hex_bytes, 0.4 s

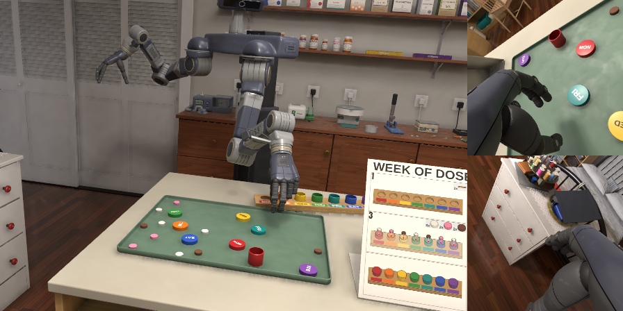R -523 190 1760, 0 100 0, -94 0 -35, 96, tips 15 -12 123, 21 106 124, 4 106 125, -13 107 122, -28 104 102. L 145 415 1014, 0 100 1, -7 -1 100, 48, tips 15 -15 124, 24 -79 126, 7 -78 125, -10 -40 66, -21 -39 60. Base. Camera 1290, 2 27 96, 100 -7 0

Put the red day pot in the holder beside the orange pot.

8047FC7FD8008008000008008008008008008008008008008008008008008008009913C97FC8008008007F2800800800800800800800800800800800800800800800800800800
